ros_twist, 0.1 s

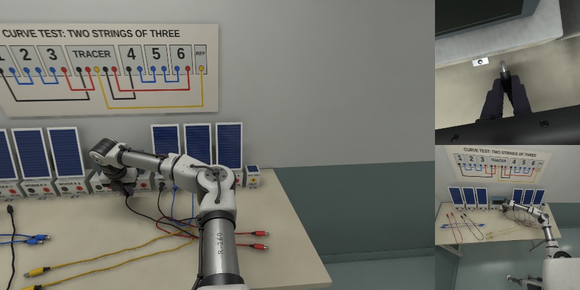R 802 340 49, 25 3 -97, 8 -100 -1, 14. Base. Head 0 30. Camera 260 0 570, 87 0 -50, 0 -100 0

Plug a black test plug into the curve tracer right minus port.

twist: {linear: {x: 0.030, y: 0.001, z: -0.002}, angular: {x: 0.00, y: 0.00, z: 0.00}}
gripper: {position: 0.000}
cmd_vel: {linear: {x: 0.000, y: 0.000}, angular: {z: 0.00}}
head: {pan: 0.00, tilt: 0.00}
